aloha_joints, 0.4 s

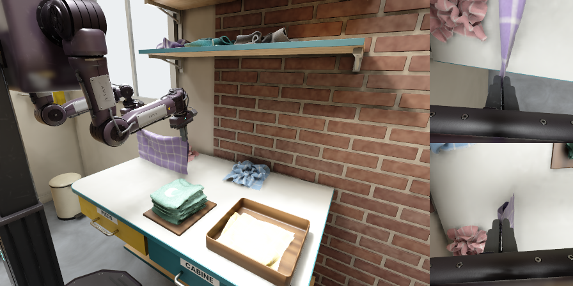R joints 5 -3 1 100 -34 -94 -58, 506 -174 215, 20 1 -98, -98 -1 -20, 2. L joints 4 -2 1 102 -28 -94 -63, 503 189 215, 20 1 -98, -98 -1 -20, 2. Torso joints 942. Base. Camera -239 -855 530, 78 53 -32, 57 -82 1
[0.073, -0.033, 0.016, 1.772, -0.484, -1.648, -1.098, 0.02, 0.095, -0.051, 0.016, 1.747, -0.594, -1.647, -1.014, 0.02, 0.942, 0.000, 0.000, 0.000]

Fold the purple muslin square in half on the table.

[-0.076, -0.091, 0.041, 1.997, -0.513, -1.737, -1.118, 0.00, -0.056, -0.125, 0.052, 1.977, -0.627, -1.742, -1.047, 0.00, 0.942, 0.000, 0.000, 0.000]
